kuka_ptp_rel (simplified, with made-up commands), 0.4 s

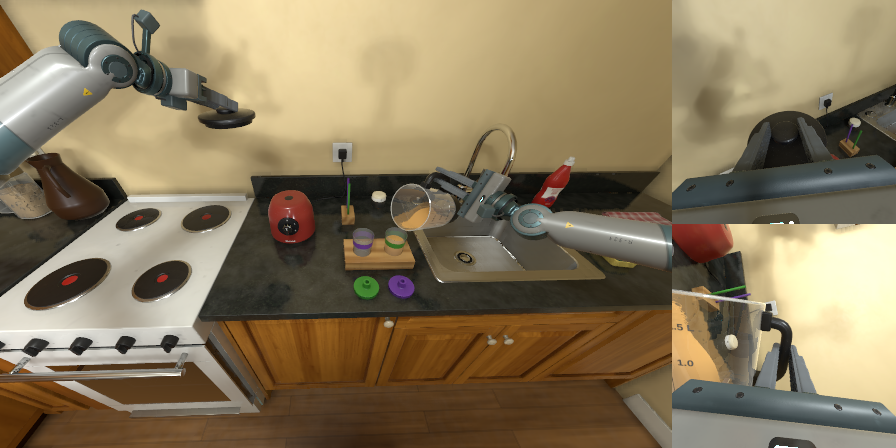R joints 96 67 -110 109 -55 -20 74, 759 -306 266, 87 49 2, 16 -32 94, 17. L joints 98 52 -67 94 -111 59 -153, 811 300 443, 86 -28 -43, -31 -95 0, 50. Torso joints 737. Base. Head 0 38. Camera 144 -1 564, 79 0 -62, 0 -100 0

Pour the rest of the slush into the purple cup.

R: PTP_REL {A1 7.49, A2 -5.15, A3 -8.03, A4 4.72, A5 13.13, A6 -7.66, A7 -12.39}
R: GRIP(0.1)
L: PTP_REL {A1 0.07, A2 -0.05, A3 0.01, A4 -0.10, A5 0.06, A6 0.06, A7 -0.06}
L: GRIP(39.9)
SET_torso({t1 -0.8})
